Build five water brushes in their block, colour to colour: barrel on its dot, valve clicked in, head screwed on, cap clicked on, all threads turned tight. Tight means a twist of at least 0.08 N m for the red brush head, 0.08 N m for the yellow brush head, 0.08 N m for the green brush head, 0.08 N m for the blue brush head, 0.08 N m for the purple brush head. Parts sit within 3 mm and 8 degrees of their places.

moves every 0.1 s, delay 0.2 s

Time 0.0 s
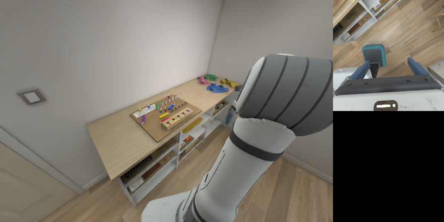C538 R593604356499600499598501521110e541520283

hold
B500500497
B500500489
B500500476
B500500461
R501500499 B500500447
B500500433
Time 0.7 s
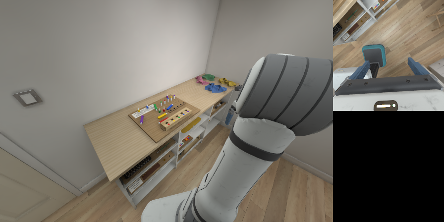C538 R593604356499600500598501521110e541520283

R501500499 B500499421
R501500500 B500499411
B500499402
B501498394
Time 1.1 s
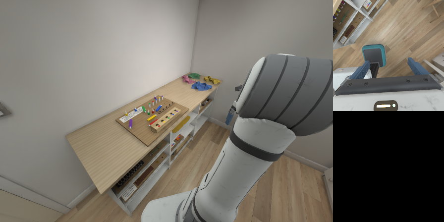C538 R594604356499600499598501521110e541520283

R501500499 B502497390
R501501501500501500500 B501498388
R500500500 B499499387
B500496393
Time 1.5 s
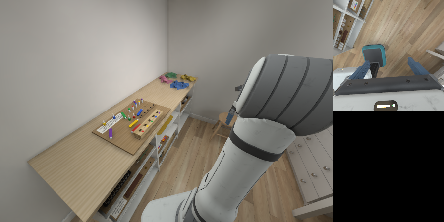C538 R594605355499600499598501521110e540520283

B501494401
B498498412
B499495421
R500500501 B500492436
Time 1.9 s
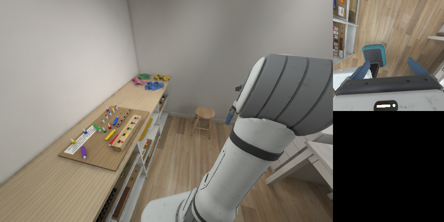C538 R593605355499600499598501520110e540520281

R502504505 B498495447
B498495457
R498498499500499500500 B498493471
B498493484
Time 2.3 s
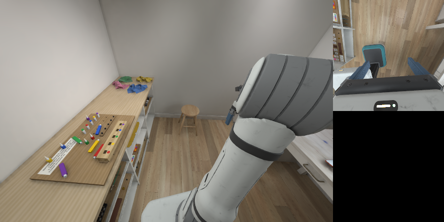C538 R594604356499600500598501520110e542520284

R499500500 B501493490
R498499499 B507493494
B513493499
B518494505
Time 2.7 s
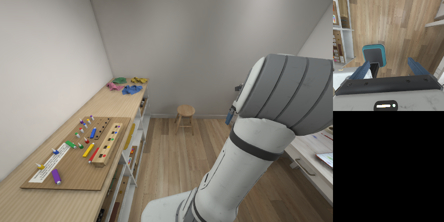C538 R594604356499600500598501521110e542520284

B524494509
B529495513
B533495515
B537496516
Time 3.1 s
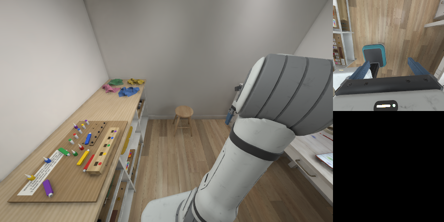C538 R593604356499600500598501521110e541520284

B541497517
B545497517
B548498517
R500500500 B551499517
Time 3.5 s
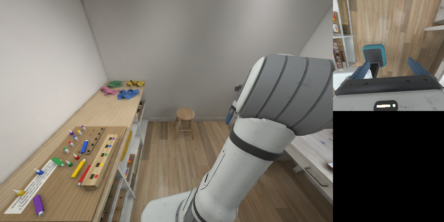C538 R593604356499600499598501521110e542520281

B553499518
B554500518
B554501518
B555502518
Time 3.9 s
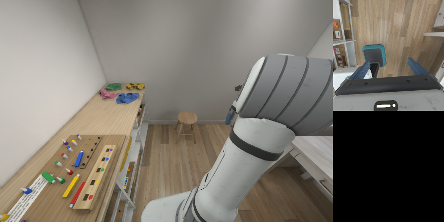C538 R593604356499600499598501521110e542520280

B555502516
B553503514
B552503513
B550504510
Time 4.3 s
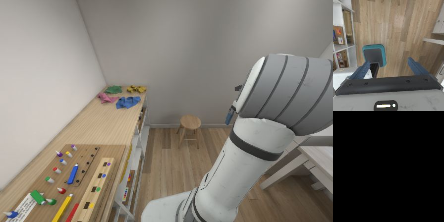C538 R593604356499600499598501521110e541520283

B547504507
B544504504
B540504502
B536504499
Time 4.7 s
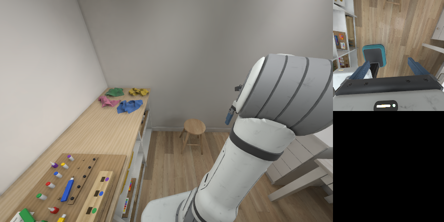C538 R593604356499600499598501521110e542520280

B532504496
B527504493
B521504492
B516504491
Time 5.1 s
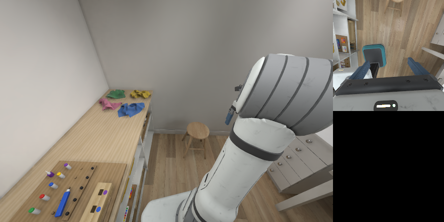C538 R593604356499600499598501521110e541520283

B511504491
B506504491
B502504494
B500504501
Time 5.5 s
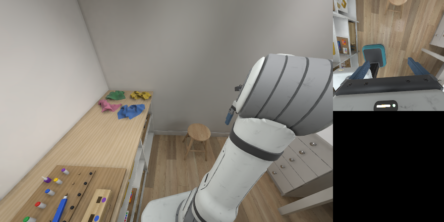C538 R593604356499600499598501521110e541520283

B500504512
B500504525
R499500501 B501504539
R499500500 B501504552
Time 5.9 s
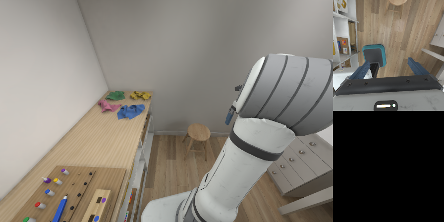C538 R593604356499600499598501521110e541520283

B501504562
R499500501 B500504571
B501504579
B501505587
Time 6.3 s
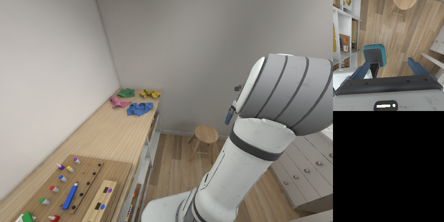C538 R593604356499600499598501521110e541520283

B500504596
R500500500 B500505602
B501507606
B501506610
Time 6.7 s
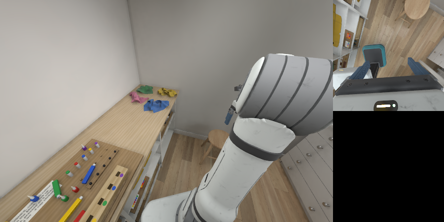C538 R593604356499600499598501521110e542520283

B500506614
R502500498 B502508614
B502508613
B500505613
